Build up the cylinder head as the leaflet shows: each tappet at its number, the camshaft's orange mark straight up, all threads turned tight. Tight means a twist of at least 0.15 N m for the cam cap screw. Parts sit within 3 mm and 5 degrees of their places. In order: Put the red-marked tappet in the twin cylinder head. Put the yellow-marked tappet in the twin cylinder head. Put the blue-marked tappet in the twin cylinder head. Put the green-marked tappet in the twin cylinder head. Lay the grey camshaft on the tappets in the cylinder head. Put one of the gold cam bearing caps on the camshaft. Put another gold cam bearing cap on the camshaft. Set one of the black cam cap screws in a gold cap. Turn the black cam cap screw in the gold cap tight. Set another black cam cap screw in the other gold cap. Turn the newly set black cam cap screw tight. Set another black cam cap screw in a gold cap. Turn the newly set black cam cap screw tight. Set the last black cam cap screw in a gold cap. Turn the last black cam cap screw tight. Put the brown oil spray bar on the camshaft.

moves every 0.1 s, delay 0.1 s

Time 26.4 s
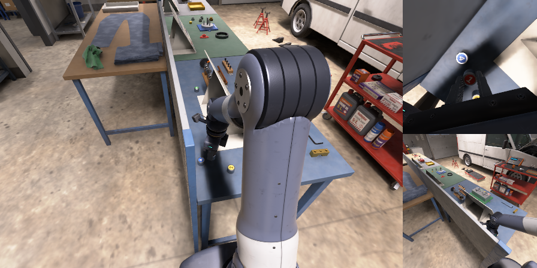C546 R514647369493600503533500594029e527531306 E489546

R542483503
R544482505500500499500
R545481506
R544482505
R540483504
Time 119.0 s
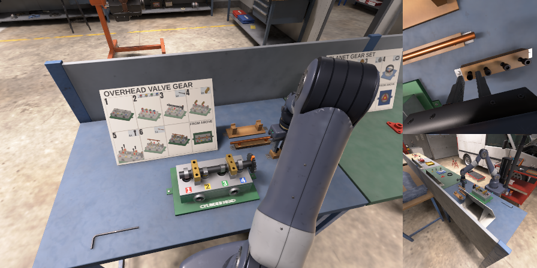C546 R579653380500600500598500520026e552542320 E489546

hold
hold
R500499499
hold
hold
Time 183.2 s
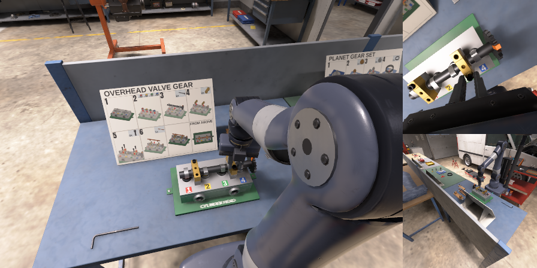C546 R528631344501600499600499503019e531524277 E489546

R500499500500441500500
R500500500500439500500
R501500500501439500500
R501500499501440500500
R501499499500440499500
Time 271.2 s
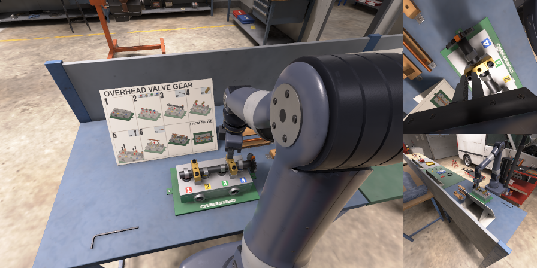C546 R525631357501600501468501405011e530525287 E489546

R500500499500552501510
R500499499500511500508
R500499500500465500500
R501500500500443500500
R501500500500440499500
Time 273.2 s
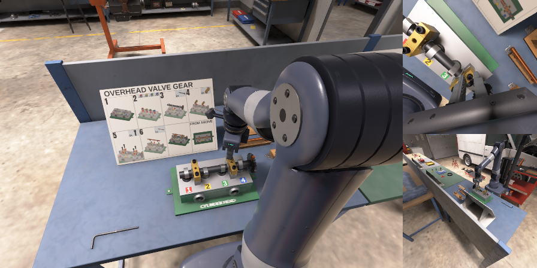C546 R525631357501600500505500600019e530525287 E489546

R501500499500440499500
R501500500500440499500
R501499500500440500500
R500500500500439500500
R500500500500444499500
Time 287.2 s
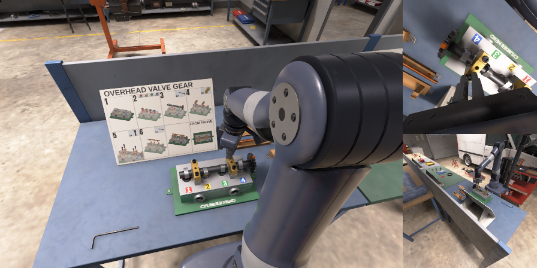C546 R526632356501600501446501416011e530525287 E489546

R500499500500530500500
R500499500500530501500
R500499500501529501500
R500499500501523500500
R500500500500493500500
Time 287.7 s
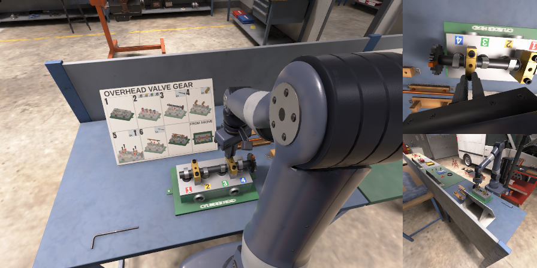C546 R525632357501600501412502453011e530525287 E489546

hold
hold
R501500499
hold
R501500499500500500510
R501500499500500500508
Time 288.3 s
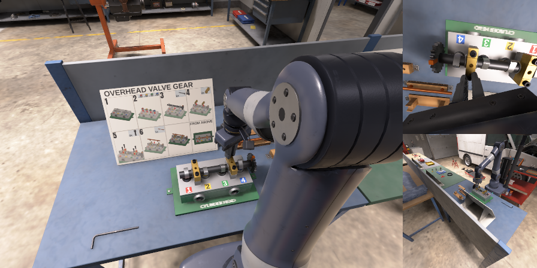C546 R526632357501600500419501442012e530525287 E489546

hold
R500499500
R500498500
R500495500
R501491500500498500500
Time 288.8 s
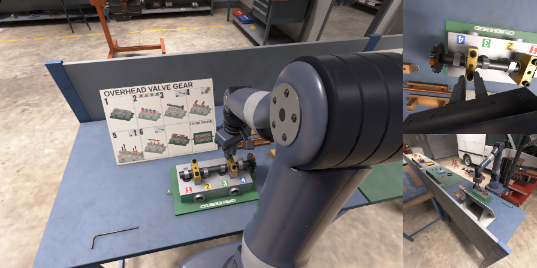C546 R526631357501600501419501442019e530525287 E489546

R502485502500494500500
R505481505500488500500
R509479509501476500500
R513482513503465499500
R517487517504455499500
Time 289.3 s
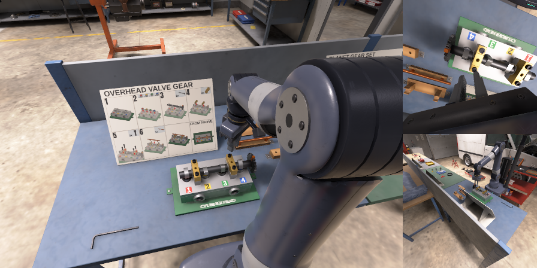C546 R529622360501600503444503417019e531525284 E489546

R518493518503449498509
R518497518504447497500
R517500517505446497500
R516502517505445496500
R515504516505446495500
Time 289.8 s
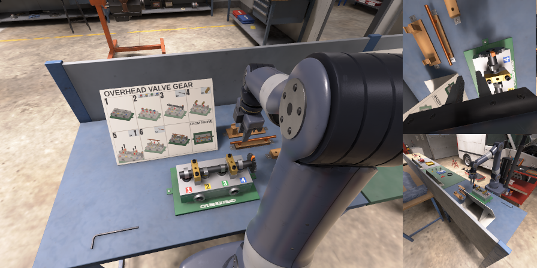C546 R537620369499600509528509404028e532526288 E489546

R515505516505445494500
R515506515505445493500
R514507514505447492500
R513508514505446492500
R513508514506447492500
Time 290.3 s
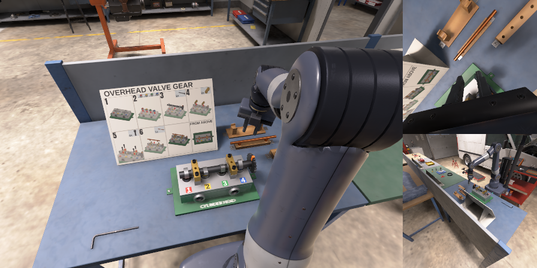C546 R545623377498599515597506475028e534527294 E489546

R513509514506446491500
R513511513506447490500
R512512513506448489500
R513513513507447488500
R513515513507448488500
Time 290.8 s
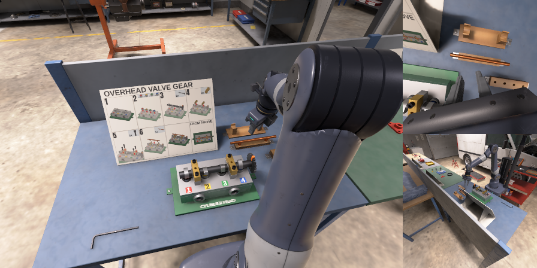C546 R552630386496597523566485574028e538530302 E489546

R513519513507448487500
R511520512506452487500
R509521510505459489500
R507519508504470492500
R505513505503482495500
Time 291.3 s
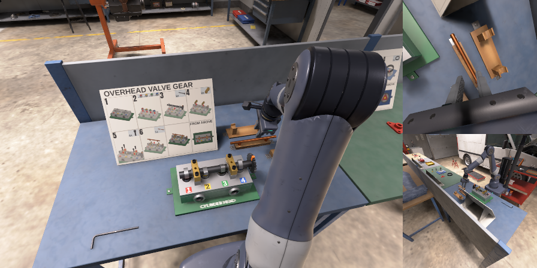C546 R558641392494596528489472595028e542535311 E489546

R502508502502491497500
R500503500
hold
R500499500
hold
R500500500
R500503500
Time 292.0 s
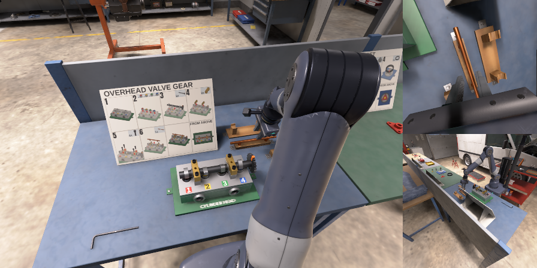C546 R558643393494596529481470594028e543535312 E489546

R500507501
R499512502
R498516503
R499519504
R499518504
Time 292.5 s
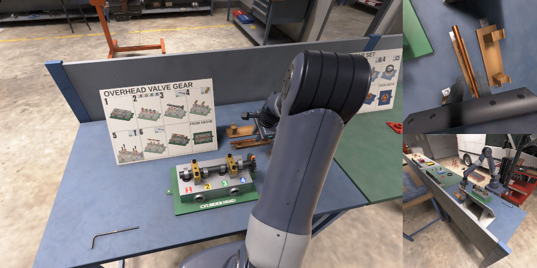C546 R558650394494596529481471594028e544538317 E489546

R499515503
R500511502
R500507501
R500504500500501500500
hold
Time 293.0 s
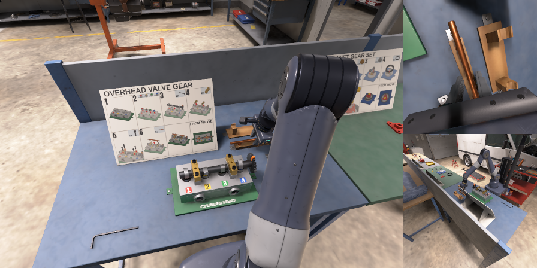C546 R558656396494596529481470594028e545541321 E489546

hold
R500499499500500500472
hold
hold
hold
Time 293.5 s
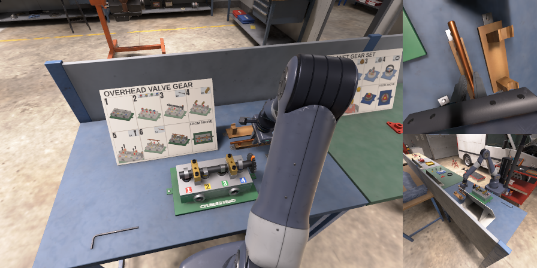C546 R558656396494596529481471594012e545541321 E489546

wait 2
R500498499
R500495499
R500488499
R499483499
R497477496
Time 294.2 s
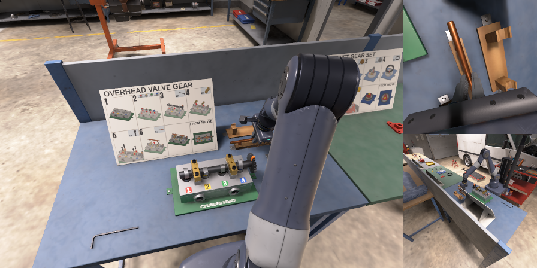C546 R557654396494596529481471594011e544540320 E489546

R493473492
R487468485
R480464479
R474462473
R469462468
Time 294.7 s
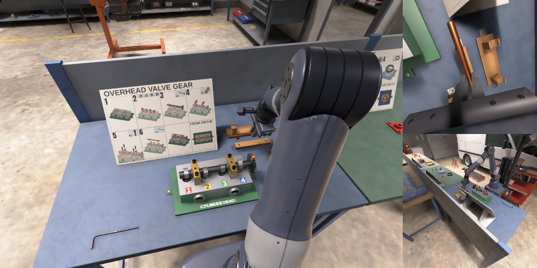C546 R552639390494596529481471594011e539533308 E489546

R465464463499499500500
R461467459
R460473457
R459480457
R458487456499500500500
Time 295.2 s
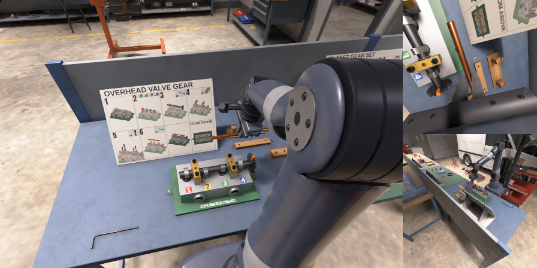C546 R533621371495596529481471594011e532524281 E489546

R459495457
R465503463
R472508470
R483509483
R491507492
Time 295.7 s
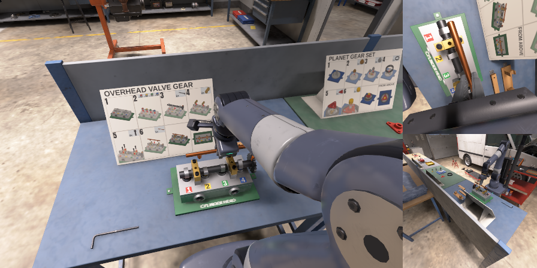C546 R514620350496596528481471594011e533524262 E489546

R496505497
hold
hold
hold
R501501500
R501504500
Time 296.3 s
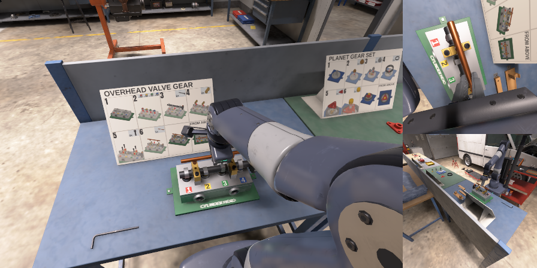C546 R511622348495596528481472594011e533524262 E489546

R502508500499500500500
R502511500
R502511500
R501510500
R501509500
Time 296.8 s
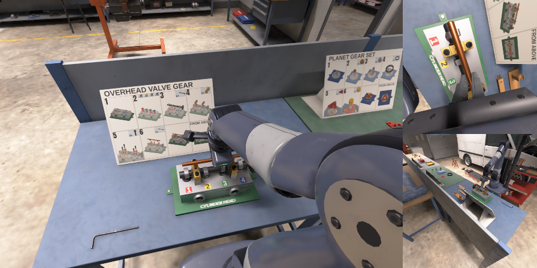C546 R512628348495596527481472594011e532524265 E489546

R501508500
R501506500
R500503500
hold
hold
R500500500
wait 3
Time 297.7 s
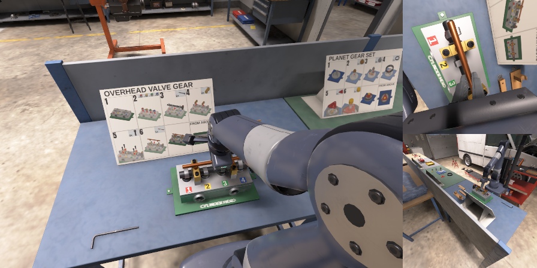C546 R512630348495596527481472594011e532524267 E489546

R501500500500500500510
R501500500500500500507
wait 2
R500499500
R500498499
R501494498
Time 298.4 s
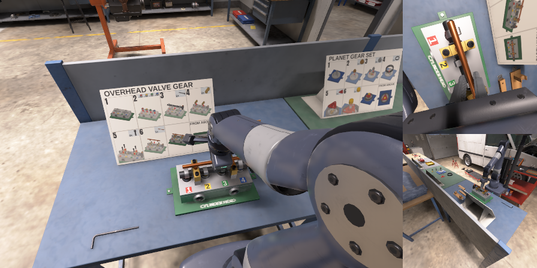C546 R512630348495596527481472594018e532524267 E489546

R501487496
R502478494
R503469491501500501500
R504463487502500501500
R505461481503500502500
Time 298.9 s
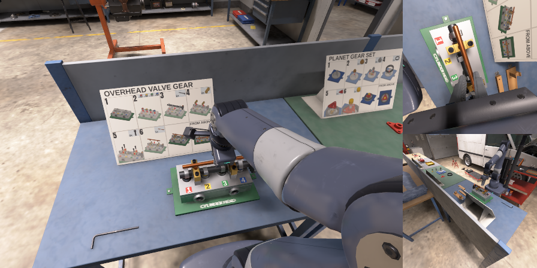C546 R513616344495596529481471594018e536525253 E489546

R506464477503500502540
R506470476502500502540
R505480479502499501537
R504489485
R503496491500500500500
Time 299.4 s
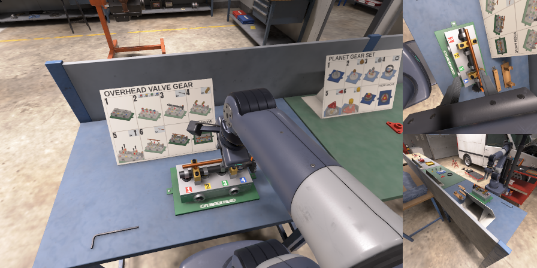C546 R515603333492594534482466592050e541532234 E489546

R502499497
R501500499
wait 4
R500500501
hold
hold
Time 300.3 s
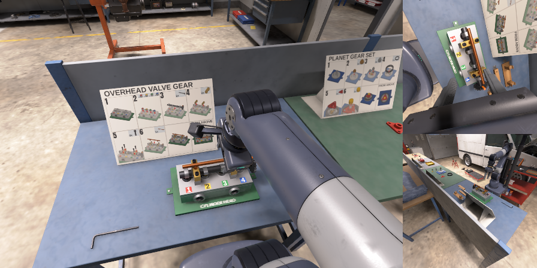C546 R515603332492594533482466592060e541532233 E489546

R501500501
hold
hold
hold
hold
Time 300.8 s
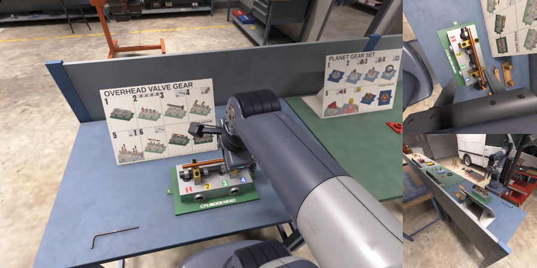C546 R516603332492594533482466592060e541532233 E489546

hold
hold
